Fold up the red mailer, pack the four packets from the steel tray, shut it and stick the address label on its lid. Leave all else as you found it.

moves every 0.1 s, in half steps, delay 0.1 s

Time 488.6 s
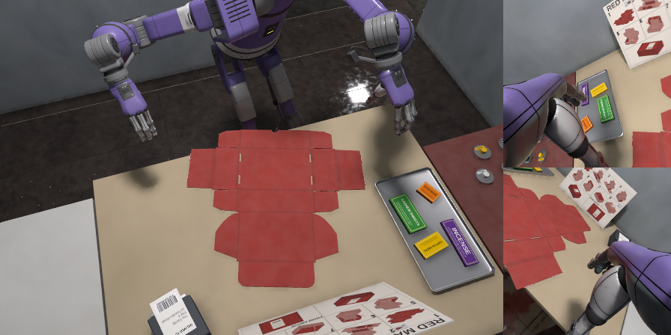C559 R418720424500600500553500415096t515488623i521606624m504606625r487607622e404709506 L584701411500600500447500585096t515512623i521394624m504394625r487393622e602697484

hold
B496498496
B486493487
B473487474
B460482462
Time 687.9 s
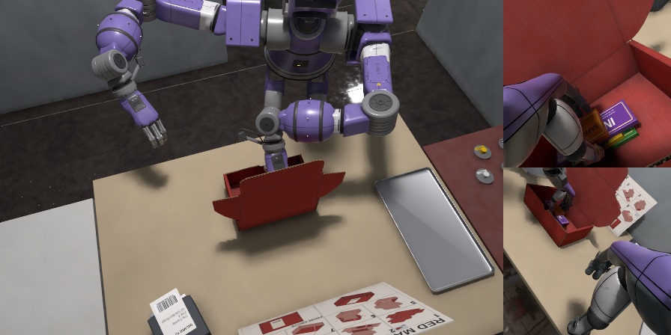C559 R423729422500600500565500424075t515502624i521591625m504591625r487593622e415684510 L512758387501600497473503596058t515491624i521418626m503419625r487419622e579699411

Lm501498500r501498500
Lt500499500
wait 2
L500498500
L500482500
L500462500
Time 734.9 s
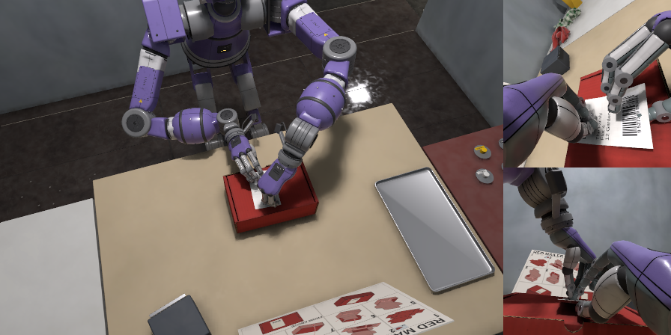C559 R502746393553544427486420441026t514525624i521564626m504568625r488564621e404748444 L509749376506599492574501568000t513455623i521453624m504450625r488449622e559697460

Rm500497500
Rt502499501m500498500
R499500504t502501501r500501501
R487496517 Li501510495
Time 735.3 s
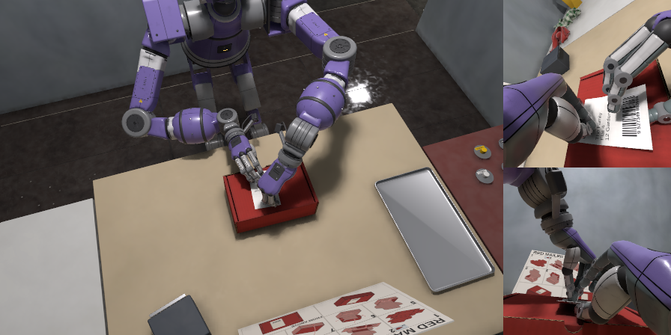C559 R502745393553544427486420441026t514524624i521564626m504565625r488564621e404748444 L509749377506599492574501568000t511455623i519453624m504449625r488449622e559697460

R473492532t502502500
R460488539501500502500t501503500
R452484532503496503500t500500499i500503499m500503500r500503500 L504512501t505484493i497507497
R438476498509488511500t499494500i500509500m500509500r500508500e418442504 L502512509t504484492
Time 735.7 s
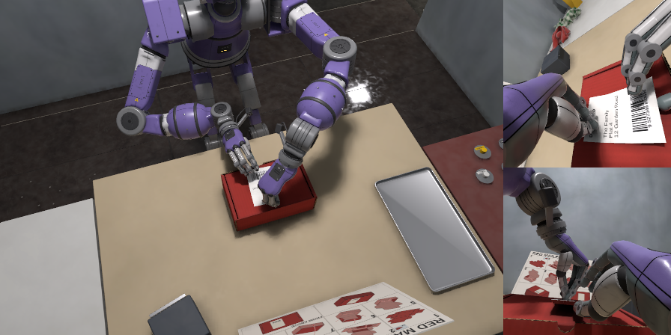C559 R496744399553545428487420441023t516527625i521564626m504565625r488565622e400748446 L510749376507599492574501568000t513454622i523454624m504450625r488449622e559697460

R424468467514480518500t499488500i500514500m500514500r500513500e393402504 L500512515i498508496
R417460448516474523500t499484500i500517500m500515500r500514500e387378512 L498512516
R419460447518474524500m500511500r500512500 L495514519t506484493
R428466459520474524500i500506500 L496512522
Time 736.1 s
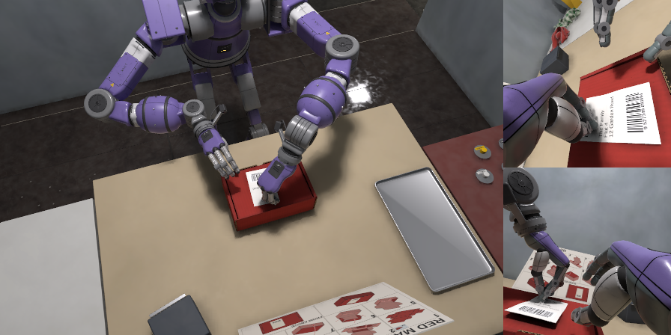C559 R481738393556558441507426433052t515513625i521581625m504580625r488580622e380731448 L509749379507599491574501568000t513453622i523455624m504450625r488449622e561697462

R439472475520474524500m500503500 L496512524
R445478487519474522500 L495512526
R452480495519474522500 L494512528t504488495i497505498m501506498
R458486501519476522500 L494512528t502497498i498500500m500503499
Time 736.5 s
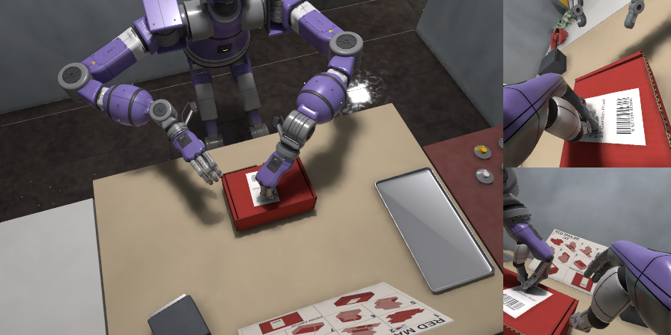C559 R468733389553574460531439428061t515509624i521584626m504584625r488585622e367713454 L508749383507599491573501568000t513453622i523455623m504449625r488449622e564696463

R461486500517478519500 L495510526t501503501i499497502m500501500
R463488498516478519500 L496512524t502503500i501497501m500501500
R463486498516478519500 L495510526t502502500
R463488500517476521500e498474501 L493510527m500501500
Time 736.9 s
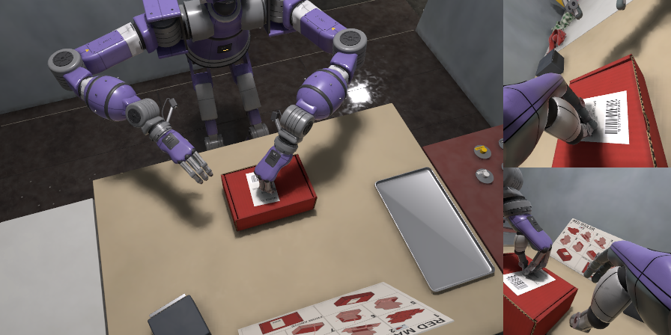C559 R460730389547585477551453428061t515509624i521584626m504585625r488585622e363703459 L507749387507599491573501568000t512456622i522453624m503449625r488449622e567695466

R462488502519476522500e501478496 L493510527t501502500i501497501m499500500
R462486502519474522500 L491510526m500499500
R462488502517474521500 L489510526
R466488501516476519500 L482508522
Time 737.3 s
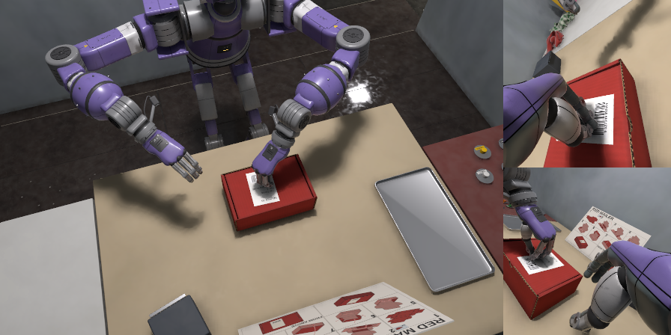C559 R451728390536593495568471433061t515509624i521584626m504585625r488585622e363699458 L505749393507599491573501568000t512456621i522453624m503449625r488449622e569694467

R479492500509486511500 L471508509i501496502e486492490
L464508496
R498502499501500502500 L467508483t501502500i502495502
L476508473
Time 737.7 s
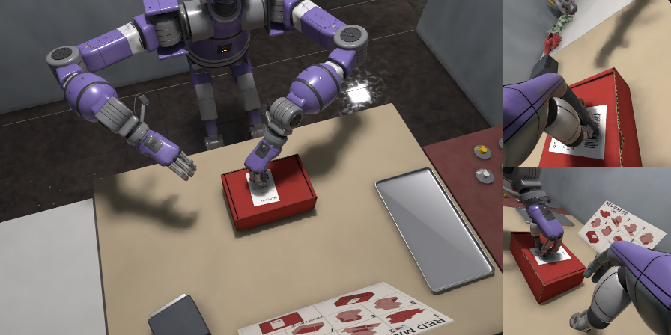C559 R447726390529596503576479438061t515509624i521584626m504585625r488585622e365698456 L500749394507599492574500568000t511457622i522455624m503449625r488449622e567693466

R501500498500500500500 L491508464
L505506460i502494502
L512508458
R500502500 L512508458i502494502
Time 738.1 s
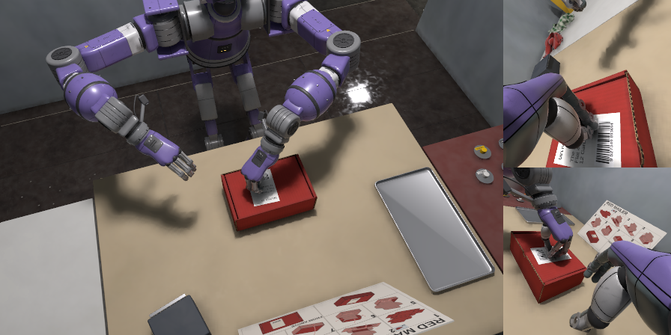C559 R447726390529596503576479438061t515509624i521584626m504585625r488585622e365698456 L499749387507599492574500568000t512458621i522455624m503450624r488449622e562694462

L512508456
R501502498 L512508458t500501500
L514510458
L513510462i502494502e474508489
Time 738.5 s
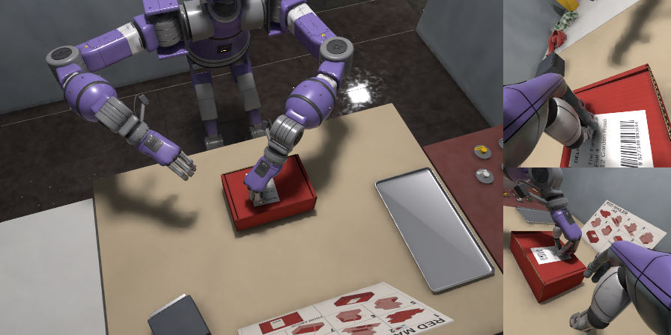C559 R447726391529596503576479438061t515509624i521584626m504585625r488585622e365698456 L500749378507599492574500568000t512458621i523455624m504450624r488449622e557697459

L508510477
hold
L503512497i502493502
hold
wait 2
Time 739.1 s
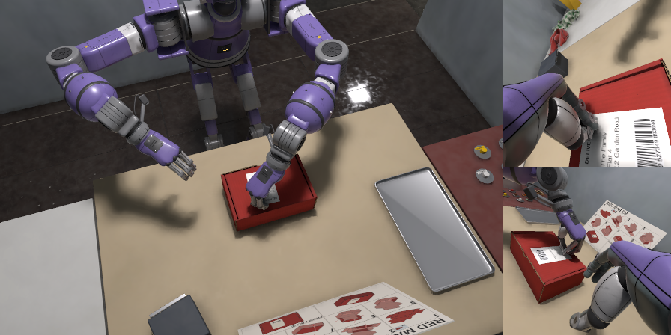C559 R447726391529596503576479438061t515509624i521584626m504585625r488585622e365698456 L502749374507599492574501568000t511459621i522456624m504450624r488449622e553698457

R501502498
R501502496
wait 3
L510486503
L517462507
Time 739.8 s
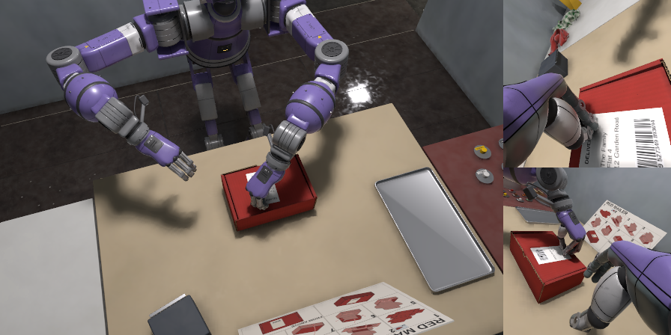C559 R447726390529596503576479438061t515509624i521584626m504585625r488585622e365698456 L502749375507599492574500568000t511459621i523455624m503450624r488449622e553698457

L522444512
L527444522499498502500i502494502
L547454540500492508500t500509502i502489503m499492502r499492501e562472538
L568462554501484513500t500524503i502475504m499481503r499478502
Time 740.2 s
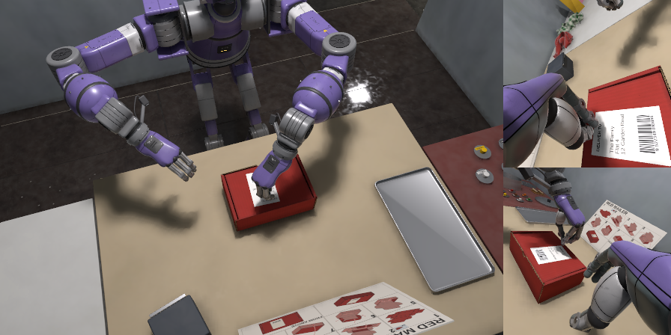C559 R447727390529596503576479438061t515509624i521584626m504585625r488585622e365698456 L507738378506599492573501568000t512459621i524450626m503448625r488449622e558693460

L585474567502480517500t501532502i500467501m500473501r500468500
L586480571502480517500r501476499
L588484572502480517500i498484498m501487498e587502590
R500502500 L590484573501478519500t501504500i497494498m501492499r500496499e579504598
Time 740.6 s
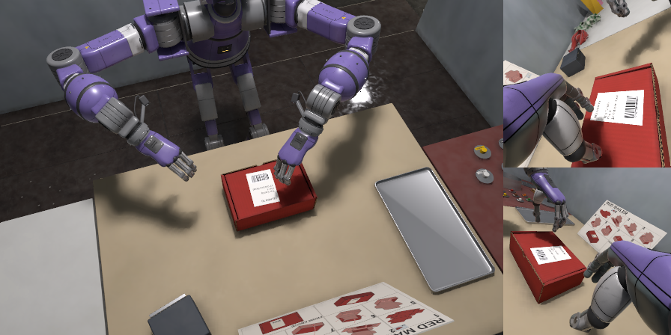C559 R448727390529596503576479438061t515509624i521584626m504585625r488585622e365698456 L523733392496600492562509578055t512490624i525418628m503421627r487418622e576691475

L588486572501478519500i498498498m501495499e567508602
L588488574503480518500t501500500i499500498r500499500e557514601
L588484572502480517500t501499500i499500499e548514605
L586486571502480517500e539516606
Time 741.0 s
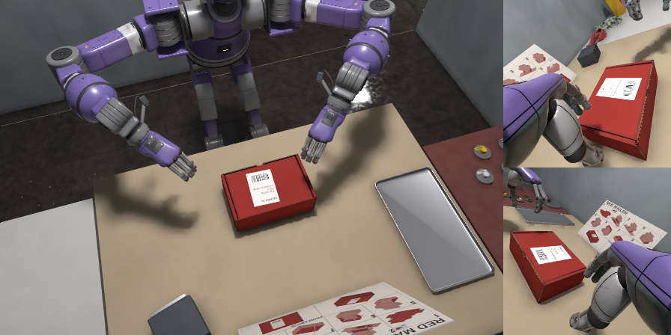C559 R448727390529596503576479438061t515509624i521584626m504585625r488585622e365697456 L541730407485598490548516586062t513492624i522415625m504415626r487416622e591692496

L587486574501480519500t501499501i499501500e530518608
L583486568502480517500e522516600
L550492543501488511500
L519498515
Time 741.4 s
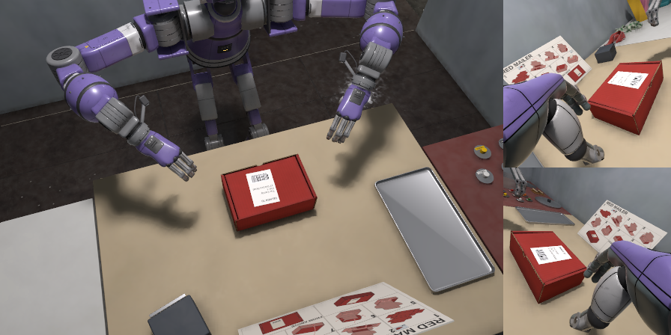C559 R448727390529596503576479438061t515509624i521584626m504585625r488585622e365698456 L558727421474596487532521592061t514491625i521416625m504415626r488415622e598696518

hold
hold
hold
hold
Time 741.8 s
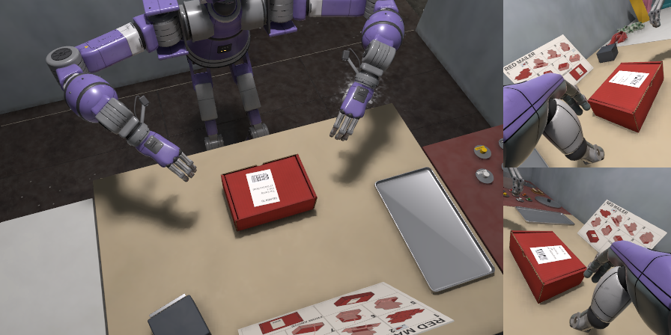C559 R448727390529596503576479438061t515509624i521584626m504585625r488585622e365698456 L558727422473596487532521592060t514491625i521416625m504415626r488415622e598696521

hold
hold
hold
hold
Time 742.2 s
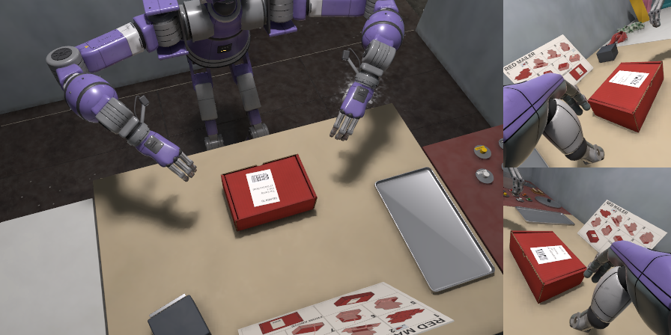C559 R448727390529596503576479438061t515509624i521584626m504585625r488585622e365698456 L558727422474596487532521592060t514491625i521416625m504415626r488415622e598696521

hold
hold
hold
hold
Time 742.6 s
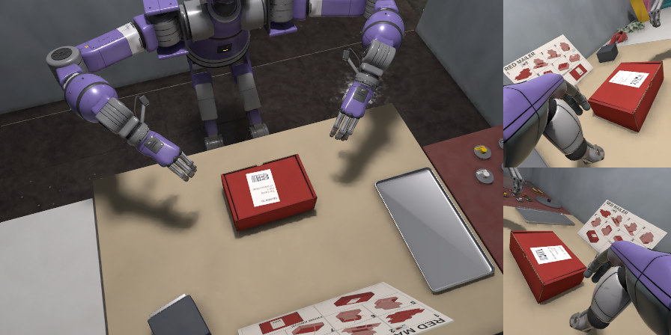C559 R448727390529596503576479438061t515509624i521584626m504585625r488585622e365698456 L558727422474596487532521592060t514491625i521416625m504415626r488415622e598696521

done
